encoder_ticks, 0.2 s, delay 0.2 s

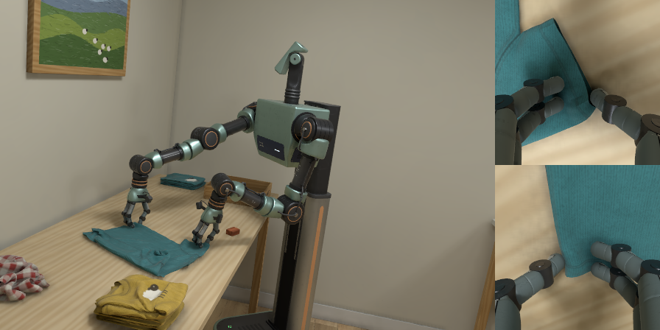R joints 64 -16 12 -7 -76 -7, 652 -62 17, 1 0 -100, 92 39 1, 25, tips 0 -21 145, 12 21 146, -12 21 146. L joints 5 -6 110 4 -106 25, 460 176 18, 14 -17 -98, -91 -40 -6, 26, tips 0 22 144, 12 -21 146, -12 -21 146. Torso joints 712. Base. Camera 1117 1659 646, -47 -86 -19, -88 45 12
2775,1866,2187,1965,1181,1971,25,0,-21,145,12,21,146,-12,21,146,2101,1985,3295,2096,841,2331,26,0,22,144,12,-21,146,-12,-21,146,712,0,0,2048

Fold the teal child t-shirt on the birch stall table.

2748,1866,2229,1959,1164,1967,0,0,0,136,12,4,141,-12,4,141,2109,1994,3280,2108,843,2336,0,0,1,137,12,-4,141,-12,-4,140,711,0,0,2048
